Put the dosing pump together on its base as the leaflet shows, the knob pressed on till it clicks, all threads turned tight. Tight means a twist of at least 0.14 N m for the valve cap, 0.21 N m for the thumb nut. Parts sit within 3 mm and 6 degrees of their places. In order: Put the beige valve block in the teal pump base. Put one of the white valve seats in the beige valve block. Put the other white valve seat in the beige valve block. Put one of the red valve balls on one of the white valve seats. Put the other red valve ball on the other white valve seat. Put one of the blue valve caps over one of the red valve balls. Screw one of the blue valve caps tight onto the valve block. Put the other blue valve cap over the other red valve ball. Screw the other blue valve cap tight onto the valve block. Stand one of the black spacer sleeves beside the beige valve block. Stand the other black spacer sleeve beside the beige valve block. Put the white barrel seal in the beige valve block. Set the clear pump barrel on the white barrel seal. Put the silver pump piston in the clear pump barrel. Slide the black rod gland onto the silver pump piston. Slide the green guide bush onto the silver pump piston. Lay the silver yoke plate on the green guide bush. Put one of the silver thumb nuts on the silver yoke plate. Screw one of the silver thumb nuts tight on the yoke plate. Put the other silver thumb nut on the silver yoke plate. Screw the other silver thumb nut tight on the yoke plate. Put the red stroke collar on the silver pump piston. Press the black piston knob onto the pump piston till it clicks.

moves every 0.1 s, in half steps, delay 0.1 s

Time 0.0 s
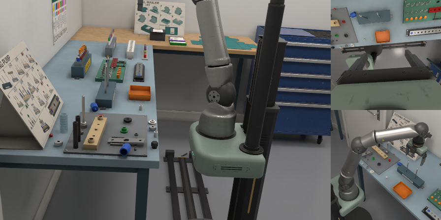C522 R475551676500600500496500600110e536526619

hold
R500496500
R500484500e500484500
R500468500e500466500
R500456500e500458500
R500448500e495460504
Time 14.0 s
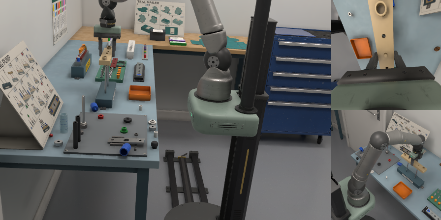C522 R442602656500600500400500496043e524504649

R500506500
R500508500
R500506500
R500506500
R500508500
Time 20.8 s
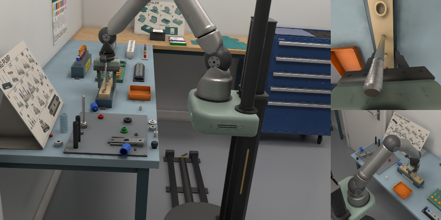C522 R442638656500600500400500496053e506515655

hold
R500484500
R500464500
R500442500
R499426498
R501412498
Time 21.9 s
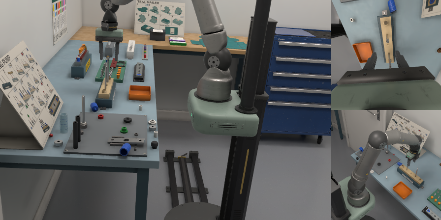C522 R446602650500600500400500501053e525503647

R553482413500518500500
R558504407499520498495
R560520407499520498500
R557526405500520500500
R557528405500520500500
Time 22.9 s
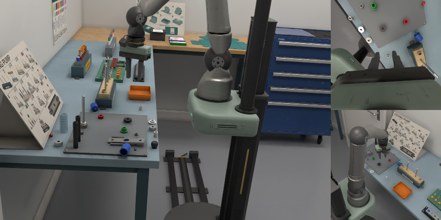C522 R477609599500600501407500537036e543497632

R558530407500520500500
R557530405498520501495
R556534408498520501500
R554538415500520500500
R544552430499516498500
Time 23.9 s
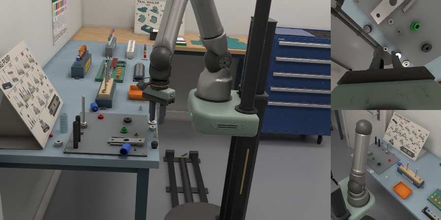C522 R500636562500600501421500561031e523505613

R501518502
R500508500
hold
hold
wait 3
R498514501
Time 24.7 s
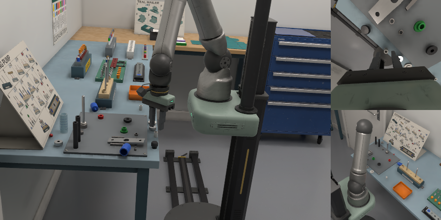C522 R500640562500600500421500561031e520508610

R498526501
R499528498
R500522500
R500512500
hold
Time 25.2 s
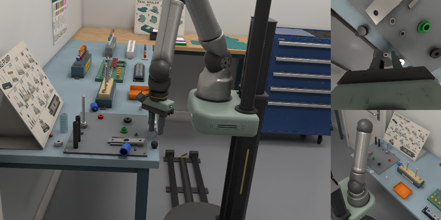C522 R500646562500600500421500561031e517510607

hold
R500500500500500500469
hold
hold
hold
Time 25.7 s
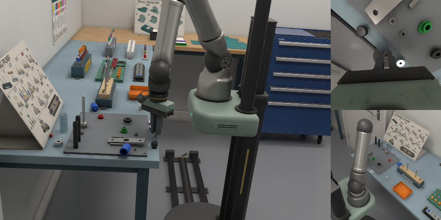C522 R500646562500600500421500561013e517511606

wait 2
R500484500
R499466502
R495444510
R486430523
R475434549
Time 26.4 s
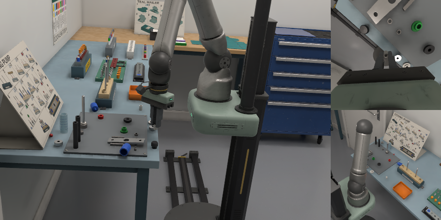C522 R499637563500600500421500561013e521507612

R464446574
R456458589
R452464596
R450466597500500500500
R450468599
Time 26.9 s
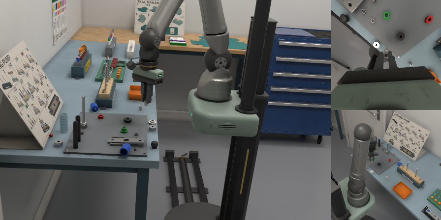C522 R488623586500600500421500561013e533500627

R450468597
R450468597
R450468597
R450468597
R450468597
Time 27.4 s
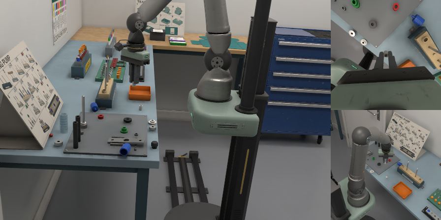C522 R474614613500600500421500561013e540498633

R450468599
R450468599
R450468597
R450468597
R450468597
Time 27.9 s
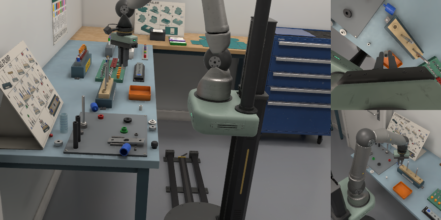C522 R462606637500600500421500561013e538498639

R450468597
R450468597e467514541
R450474597
R452488592
R461514572
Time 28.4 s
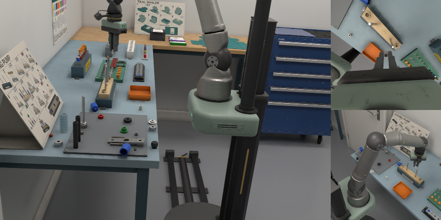C522 R447597667500600500421500561013e529502649

R473542554
R483568534
R490584516
R497588505
R500582500
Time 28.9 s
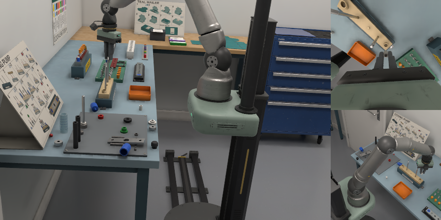C522 R441613678500600500421500561013e518508658

R500560500
R500536500
R500518500
R500508500
hold
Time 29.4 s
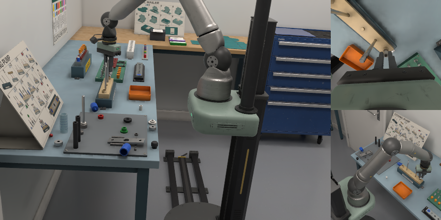C522 R441625678500600500421500561013e512513661

hold
R500500500
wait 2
R500502500
R502506499
R502510499
R500510500
R500508500
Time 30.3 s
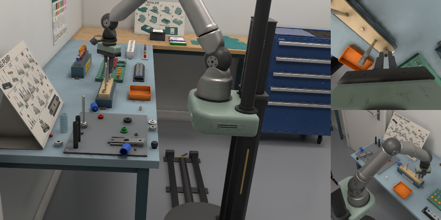C522 R441627678500600500421500561013e511513661

R500508500
R500508500
R500508500
R500508500
R500508500
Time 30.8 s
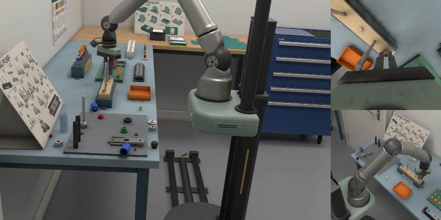C522 R441629678500600500421500561013e510514661

R500508500
R500510500
R500508500
hold
hold
R500502500500500500510
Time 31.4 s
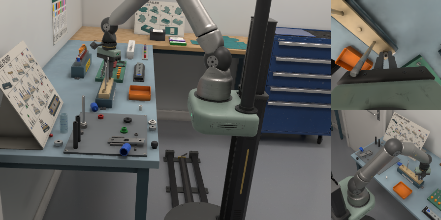C522 R441631678500600500421500561013e509515662

hold
hold
hold
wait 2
R500484500
R500464500
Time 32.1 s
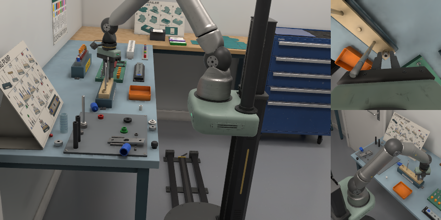C522 R441631678500600500421500561023e509515662

R502438499
R503418497
R509402489
R516398478
R532418459
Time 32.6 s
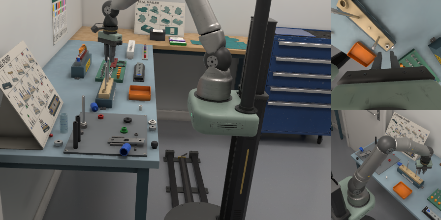C522 R443610677500600500421500561023e518508657

R545448442499500498503
R555482427
R562508416
R568530413
R567542417
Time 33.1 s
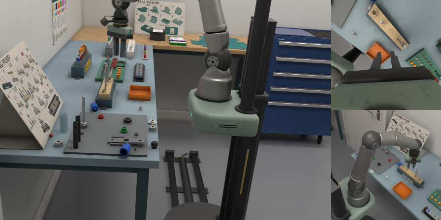C522 R457602657500600500421500561026e534500646

R565546418
R565546418
R564550420500500500503
R560556423
R550564437
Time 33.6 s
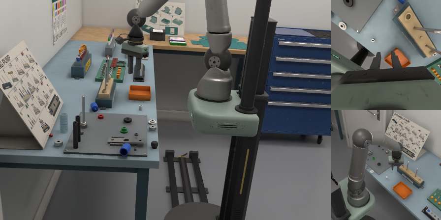C522 R473614637500600501421500561029e542497638

R537574451
R522580468
R513578481
R508558491498500501500
R503538497
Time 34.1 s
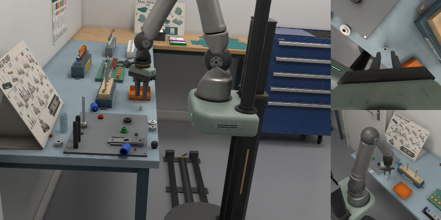C522 R483636625500600500421500561029e530500638

R500520500
R498508501
R500502500
hold
hold
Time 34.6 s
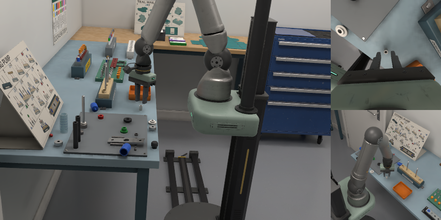C522 R483640624500600500421500561029e524502638

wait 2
R500512500
R500526500
R498528501
R500520500
R500510500
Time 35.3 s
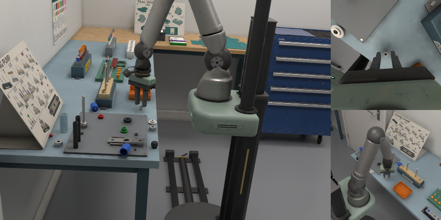C522 R483645624500600500421500561029e520504638

R500504500
hold
hold
R500500500500500500471
hold
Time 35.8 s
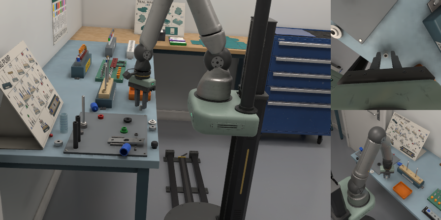C522 R483646624500600500421500561029e518505638

hold
hold
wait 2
R500486500
R500468500
R498448501
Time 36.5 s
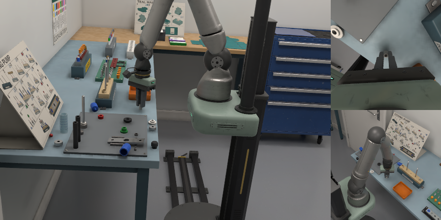C522 R483644624500600500421500561013e520505638

R490430501
R474416504
R456412507
R434422510
R416438513
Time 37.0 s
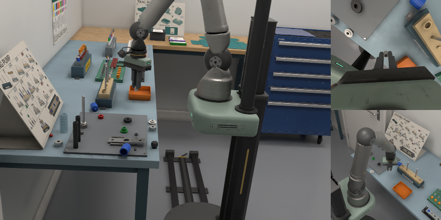C522 R475623625500600500421500561013e536499637

R403458517
R401476517
R408494515
R422510511
R444532509
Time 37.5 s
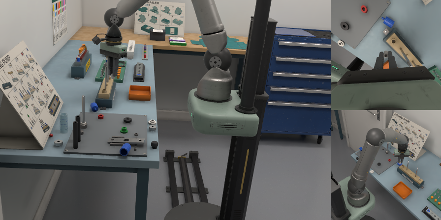C522 R450615630500600500421501561013e524503642

R464548505
R484544501
R496530501
R501516502
R500508500
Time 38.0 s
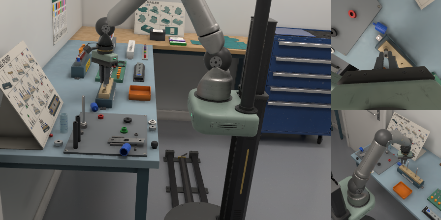C522 R443625631500600500421500561013e512509644

hold
hold
R500500500
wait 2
R500502500
R500506500
R500510500e494506508
R500510500
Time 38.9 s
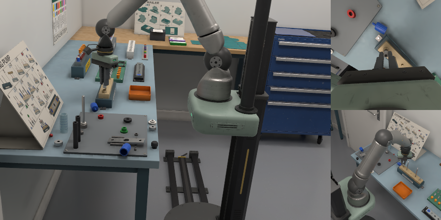C522 R443626631500600500421500561013e511509644

R498510501
R499508498
R500508500
R500508500
R500508500
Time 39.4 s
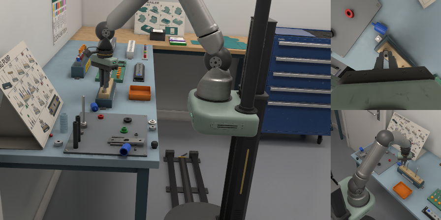C522 R443629631500600500421500561013e510510645

R500508500
R500508500
R500510500
R500508500
hold
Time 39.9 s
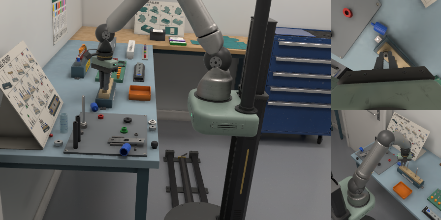C522 R443631631500600500421500561013e508511645

hold
R500500500
hold
hold
hold
R500500500500500500510
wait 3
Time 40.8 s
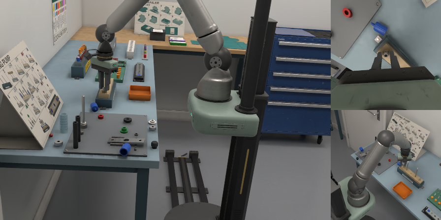C522 R443631631500600500421500561023e508511645

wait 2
R500486500
R500470500
R499446498
R495426491500502500500
R489430472500508500500
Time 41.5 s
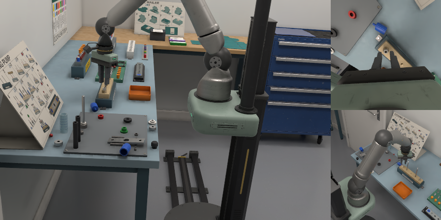C522 R443622630500600500421500562023e512509645

R481446449500514500500
R471468423502522499500
R463484407500528500503
R459496398499530498500
R458498396500530500500
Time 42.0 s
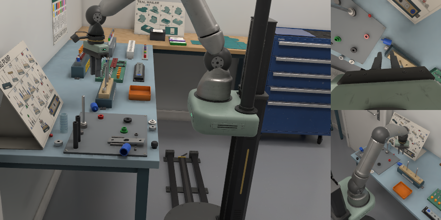C522 R435611611500600500434500576023e512508638

R460498395500528500500
R460496395500530500500
R458498396498530501500
R460498395498530501500
R461496397500530500500
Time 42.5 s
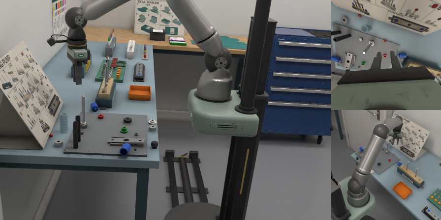C522 R424611582501600500459500591026e499518624

R460498395501530502500
R459506398501528502500
R463518405498526501500
R468542422498522501500
R477562444501516502500
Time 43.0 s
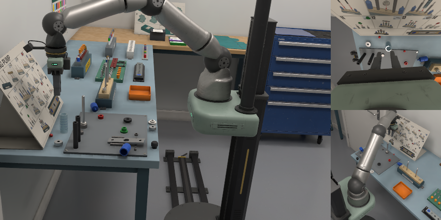C522 R413613555501600500485500599026e488535605

R486578469501510502500
R495586485498504501500
R499586496
R498580499
R498558501
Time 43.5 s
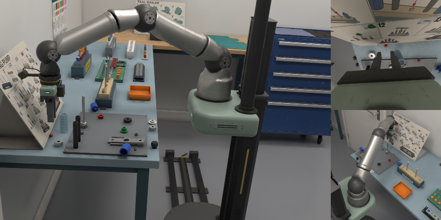C522 R410635548500600500491500600026e482549597

R500536500
R501518502
R500508500
hold
R500500500
